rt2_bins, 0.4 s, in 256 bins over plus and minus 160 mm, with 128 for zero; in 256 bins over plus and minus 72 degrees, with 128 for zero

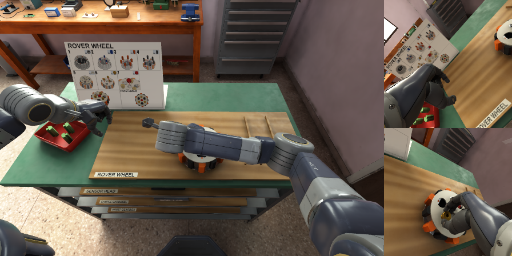R 450 7 95, 0 0 -100, 87 -50 0, 17, tips 16 32 123, 23 63 125, 6 65 125, -10 40 60, -21 40 54. L 474 296 173, 0 0 -100, -96 26 0, 23, tips 15 -20 125, 15 -73 126, 7 -44 74, -10 -40 66, -21 -39 60. Base. Head 0 52. Camera 108 2 639, 61 0 -79, 0 -100 0

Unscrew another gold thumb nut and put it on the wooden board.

0 128 128 128 128 128 141 249 128 128 128 128 128 128 128 128 128 127 129 126 127 129 126 128 128 128 128 128 128 193 128 128 128 128 128 128 128 128 128 128 128 128 128 128 128 128 128 128 128 128
